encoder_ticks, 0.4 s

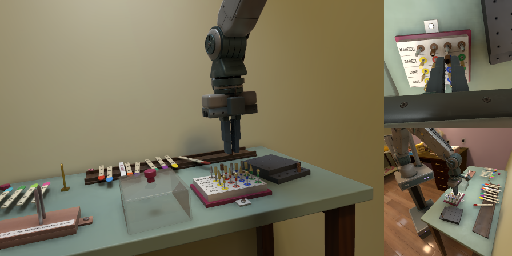R joints -7 42 19 93 -17 48 8, 581 191 86, 0 0 -100, 42 -91 0, 8. Torso joints 560. Camera -25 176 232, 97 16 -16, 15 -99 -8
1970,2526,2266,3109,1850,2590,2143,8,560

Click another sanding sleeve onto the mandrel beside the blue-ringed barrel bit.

1966,2540,2260,3117,1844,2567,2148,7,560
